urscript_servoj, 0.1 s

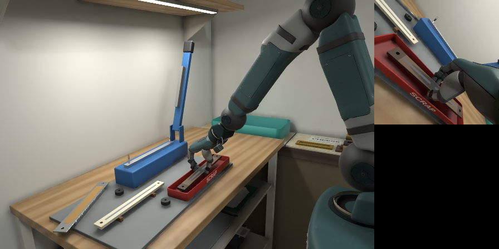R joints 12 13 132 -6 -14, 526 -95 43, 6 -16 -99, 100 -2 6, 23, tips 15 27 124, 23 64 125, 7 65 125. Torso joints 486. Base. Camera 100 649 435, 52 -81 -26, -85 -53 -4
servoj([0.2155, 0.2302, 2.2962, -0.1075, -0.2459])
rq_move(194)
set_thumb([0.015, 0.027, 0.124])
set_index([0.023, 0.064, 0.125])
set_middle([0.007, 0.065, 0.125])
set_torso([0.486])
set_base([0.000, 0.000, 0.0000])

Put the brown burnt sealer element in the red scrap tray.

servoj([0.2151, 0.2358, 2.3009, -0.1176, -0.2457])
rq_move(199)
set_thumb([0.015, 0.026, 0.124])
set_index([0.023, 0.065, 0.125])
set_middle([0.007, 0.066, 0.125])
set_base([0.000, 0.000, 0.0001])
